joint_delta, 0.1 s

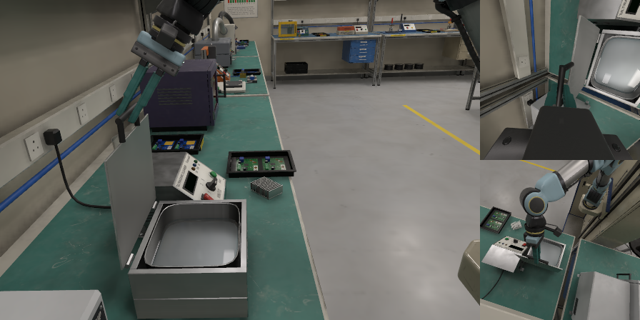R joints 15 25 -18 83 41 55 37, 781 -351 1225, 54 17 -82, -83 0 -55, 12. Torso joints 721. Camera 566 254 1395, 3 -91 -40, -100 -1 -3

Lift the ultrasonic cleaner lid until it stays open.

R504512506484508497495488
